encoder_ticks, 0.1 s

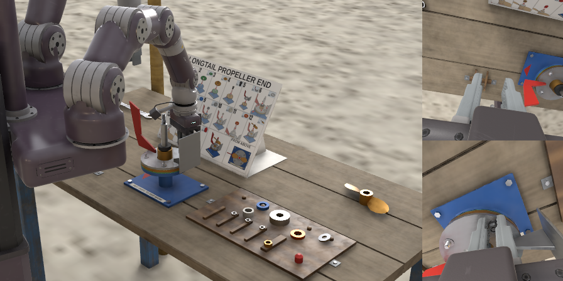R joints -40 57 32 55 0 36 39, 430 125 107, 0 0 -100, 2 -100 0, 14. L joints 33 27 13 99 0 41 -18, 401 414 307, 0 0 -100, 26 -96 0, 30. Torso joints 857. Base. Camera -368 -1420 945, 45 79 -42, 87 -50 0
1589,2693,2412,2669,2047,2462,2492,14,2428,2354,2199,3169,2048,2515,1841,30,857,0,0,2048

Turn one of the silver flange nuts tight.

1591,2686,2416,2679,2046,2457,2838,0,2427,2354,2199,3169,2048,2515,1841,30,857,0,0,2048
